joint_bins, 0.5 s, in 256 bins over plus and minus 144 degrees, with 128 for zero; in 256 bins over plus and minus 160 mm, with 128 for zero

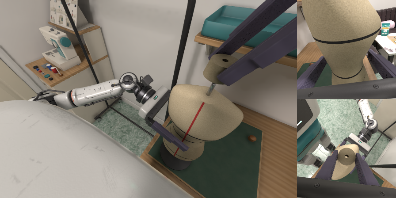R joints 119 22 -82 87 -41 88 -43, 348 33 476, -24 44 -87, 88 48 0, 47. L joints 23 51 -36 120 -64 53 -62, 350 23 244, -4 -96 -26, -100 4 0, 114. Torso joints 402. Base. Camera 135 43 588, 55 36 -75, 55 -83 0

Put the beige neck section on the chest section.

127 129 128 130 127 127 128 70 128 128 128 128 128 128 128 228 128 128 128 128
